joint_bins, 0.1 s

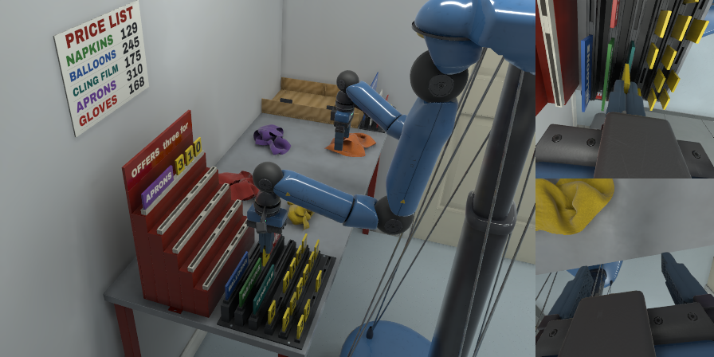R joints 24 -4 118 0 -114 -23, 371 -342 212, 0 0 -100, 0 -100 0, 94. L joints 10 1 109 0 -109 -100, 431 276 189, 1 0 -100, -100 0 -1, 5. Torso joints 845. Base. Camera 66 1286 1097, 28 -79 -54, -94 -34 1

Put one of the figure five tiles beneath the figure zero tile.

128 128 128 128 128 128 255 121 134 131 128 126 136 0 128 128 128 128
